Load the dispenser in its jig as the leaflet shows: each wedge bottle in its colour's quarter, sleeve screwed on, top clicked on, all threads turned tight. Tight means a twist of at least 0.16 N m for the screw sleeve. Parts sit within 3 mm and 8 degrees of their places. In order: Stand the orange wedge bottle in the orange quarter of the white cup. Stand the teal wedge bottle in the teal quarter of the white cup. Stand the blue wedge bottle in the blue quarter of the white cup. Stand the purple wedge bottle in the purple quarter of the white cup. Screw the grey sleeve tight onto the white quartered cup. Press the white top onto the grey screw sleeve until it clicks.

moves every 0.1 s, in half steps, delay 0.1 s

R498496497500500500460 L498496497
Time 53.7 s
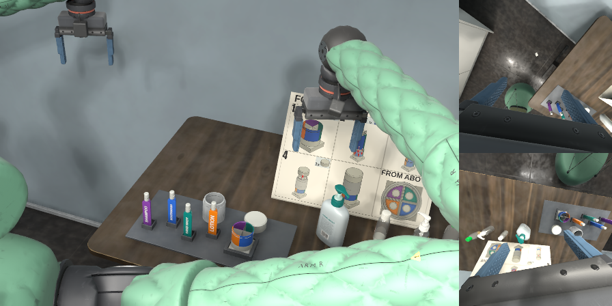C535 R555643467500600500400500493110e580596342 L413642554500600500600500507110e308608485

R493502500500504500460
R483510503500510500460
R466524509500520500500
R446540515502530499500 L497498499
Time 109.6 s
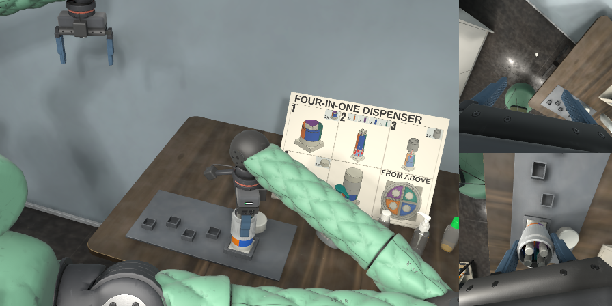C535 R518706474500600500493500600059e602675384 L412642554500600500600500507110e308607485

hold
R499498498500504500523
hold
R499498498500502500500
hold
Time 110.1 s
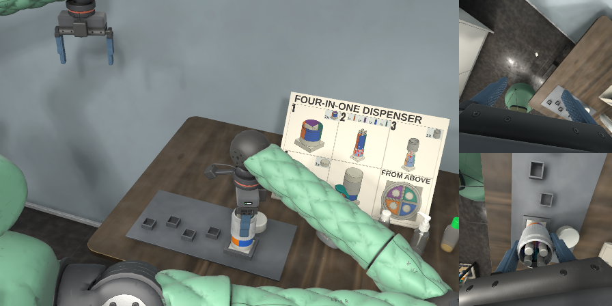C535 R518706474500600500496500600059e602675384 L413642554500600500600500507110e308607485

hold
hold
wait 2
R498478497
R499456498
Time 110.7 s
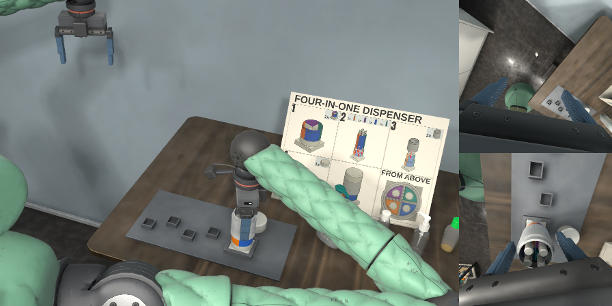C535 R518706474500600500497500600082e602675384 L413642554500600500600500507110e308607485

R500424500
R503402510500494500500
R519424549500472500500
R537466587500452500500
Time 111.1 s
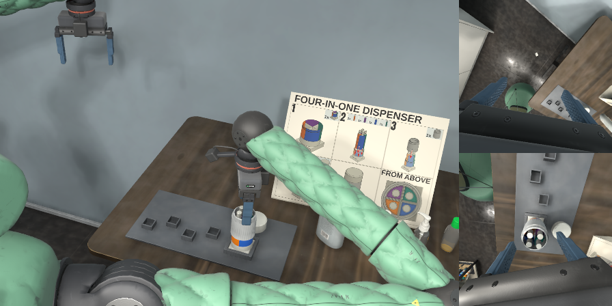C535 R518691475500600500495500600082e602670388 L413642554500600500600500507110e308607485

R540526588500452500500
R530574568502464499500
R518596538502478499500
R507590512502490499500
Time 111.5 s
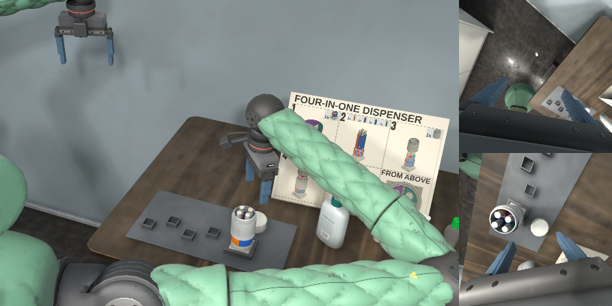C535 R526695493499600500464500593082e602661394 L413642554500600500600500507110e308607485

R501566502
R499538498
R498514497
hold
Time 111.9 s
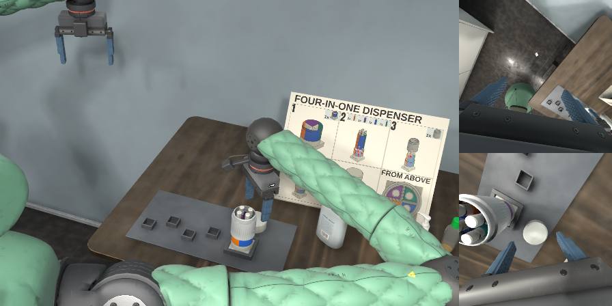C535 R527710495500600500460500592082e602664394 L413642553500600500600500507110e308607485

hold
hold
R499506498
R499520498
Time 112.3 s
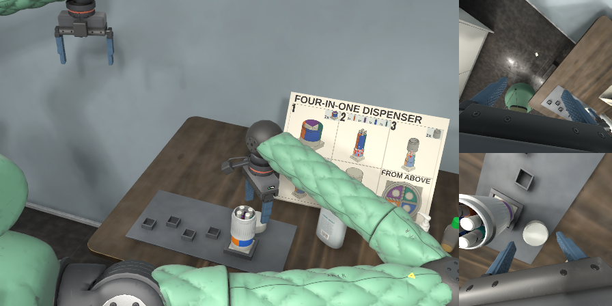C535 R527711495500600500460500592082e602664393 L413642554500600500600500507110e308607485

R499536498
R499544498
R499534498
R499518498
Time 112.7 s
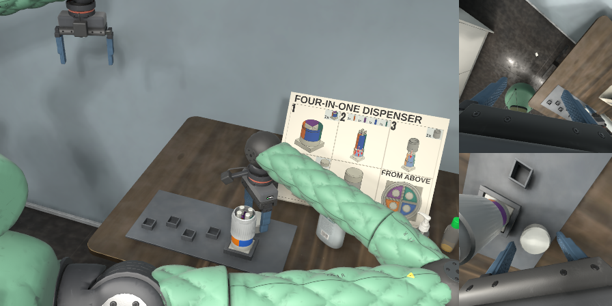C535 R527720495500600500460500592082e602665393 L413642554500600500600500507110e308607485

R499506498
hold
R498496497
R498496497500500500460
R499496498500500500460
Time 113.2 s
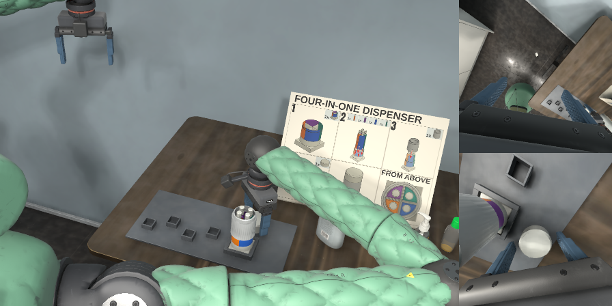C535 R527722495500600500460500592082e602666393 L413642554500600500600500507110e308607485

R499496498500500500460
R499496498500500500460
R499496498500500500490
R498496497500500500490
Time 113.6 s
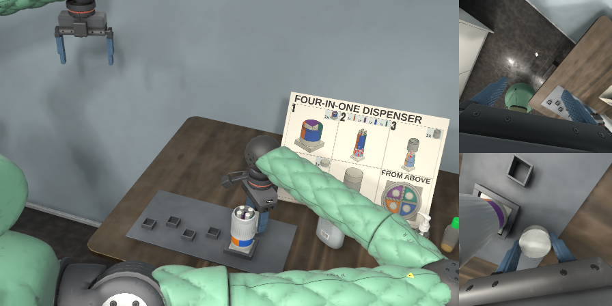C535 R527722495500600500460500592058e602665393 L413642554500600500600500507110e308607485

R498496497500500500490
hold
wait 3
R497482499
R497460499
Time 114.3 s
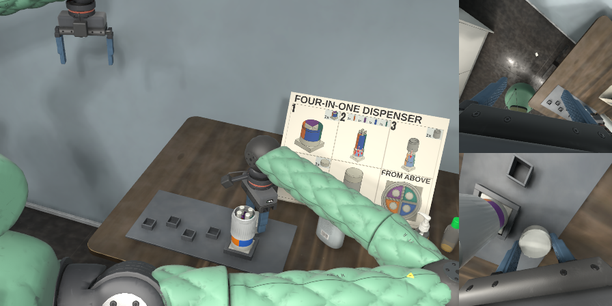C535 R527721495500600500460500592058e602666393 L413642554500600500600500507110e308607485

R499430498
R499404494
R494388490
R490382483
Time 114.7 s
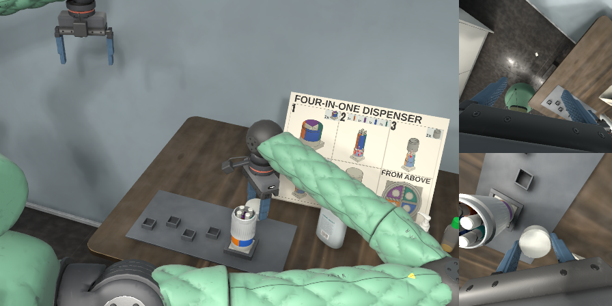C535 R527708495499600500460500592058e602664393 L413642554500600500600500507110e308607485

R481400460
R472424436
R467470424
R467506427e504528479
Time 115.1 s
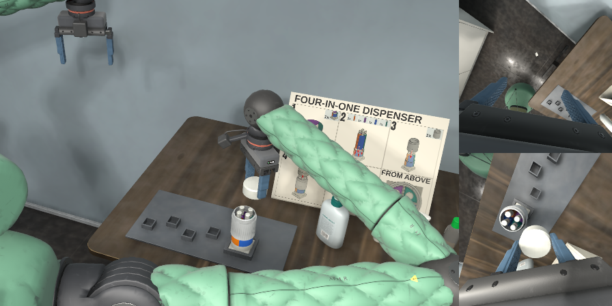C535 R524688488500600500460499592058e602663393 L412642554500600500600500507110e308607485

R475516445e500516484
R481512460
R489504481
hold
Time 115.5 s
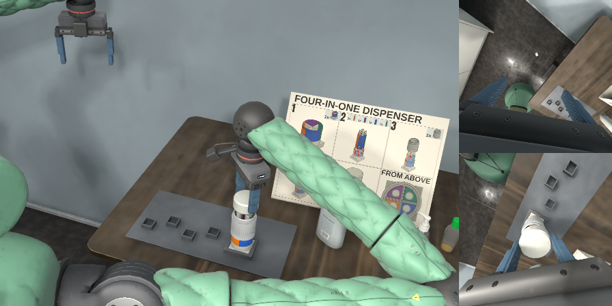C535 R518689475500600500460500592058e602669389 L413642554500600500600500507110e308607485

hold
hold
R501508497
R501520497
